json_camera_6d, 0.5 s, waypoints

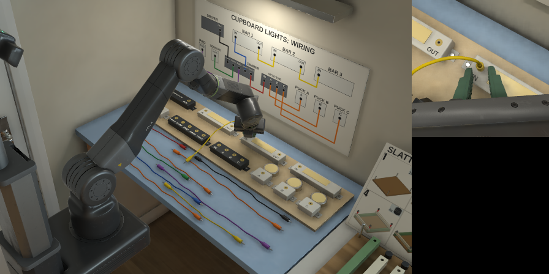R 169 -13 1923, 8 33 94, 99 11 -12, 24. Camera 1233, 1 -79 -61
{"arm": {"position": [0.169, -0.013, 1.923], "rotation": [0.146, -0.939, 0.313, 0.986, 0.112, -0.122], "gripper": 0.024}}

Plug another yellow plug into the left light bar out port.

{"arm": {"position": [0.138, 0.054, 1.758], "rotation": [0.176, -0.911, 0.372, 0.981, 0.132, -0.142], "gripper": 0.024}}
